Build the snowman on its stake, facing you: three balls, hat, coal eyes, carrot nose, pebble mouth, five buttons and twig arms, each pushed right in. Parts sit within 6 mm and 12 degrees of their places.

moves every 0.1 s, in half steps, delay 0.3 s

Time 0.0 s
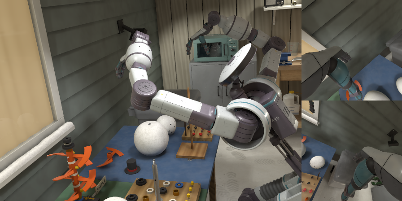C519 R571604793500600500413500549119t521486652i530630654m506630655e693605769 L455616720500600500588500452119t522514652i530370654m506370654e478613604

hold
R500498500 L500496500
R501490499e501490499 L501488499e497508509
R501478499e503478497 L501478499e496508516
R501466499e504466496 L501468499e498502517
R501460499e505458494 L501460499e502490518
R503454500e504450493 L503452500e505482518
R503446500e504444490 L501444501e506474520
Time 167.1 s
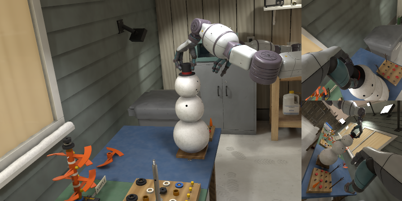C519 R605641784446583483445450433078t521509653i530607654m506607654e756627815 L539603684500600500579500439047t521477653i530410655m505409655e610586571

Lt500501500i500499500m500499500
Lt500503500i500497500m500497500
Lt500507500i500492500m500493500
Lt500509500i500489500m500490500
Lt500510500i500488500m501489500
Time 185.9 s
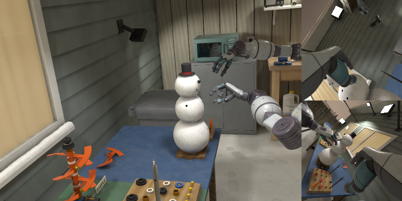C519 R605641784446583483445450433078t521509653i530607654m506607654e756627815 L580662704410543504534577446014t521466653i523418655m509446593e636664571

L496554571506500459500e499514574
L482552566506498459500e496506568
L471552563504500457500
L456550561503500459500
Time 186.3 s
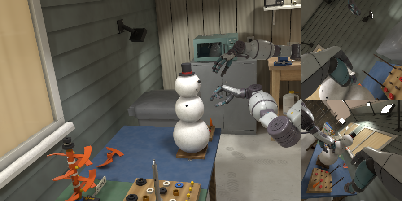C519 R605641784446583483445450433078t521509653i530607654m506607654e756627815 L582674719425566505555566449014t521466653i523418655m509446593e637668587

L445552555505500460500
L432550551505500460500e485482557
L421548549506500459500e479472557
L415546549506500459500e478466564
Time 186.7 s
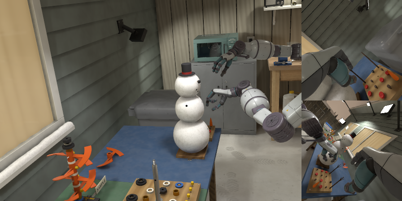C519 R605641784446583483445450433078t521509653i530607654m506607654e756627814 L576685731447585506572549450014t521466653i523418655m509446593e636668600

L414550548506500459500e481466570
L414550548506500462500e484460578
L415550546506500462500e486454588
L421546543506500464500e489450594
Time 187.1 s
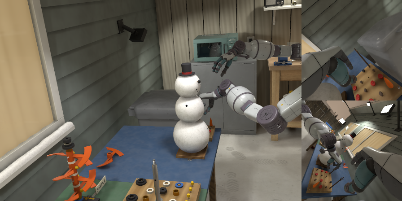C519 R605641784446583483445450433078t521509653i530607654m506607654e756627815 L561696742474596508583527452014t521466653i523418655m509446593e632662614

L427548536505500469500e493448598
L443548529504498476500e500454588
L462546517504498487500e503468561
L483546506501500496500e504484531
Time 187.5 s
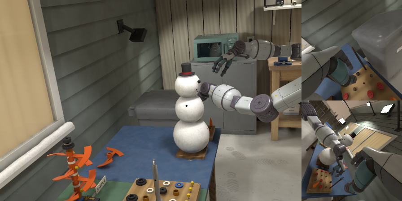C519 R605641784446583483445450433078t521509653i530607654m506607654e756627814 L547707751500599511588506452014t521466653i523418655m509446593e630652633

L491534497500500500500e499490513
L493516499e497488506
L496510499e494490500
Le496494499
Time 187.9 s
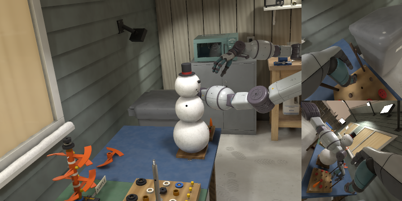C519 R605641784446583483445450433078t521509653i530607654m506607654e756627815 L542715754507599512588500453014t521466653i523418655m509446593e630647643

hold
hold
hold
hold
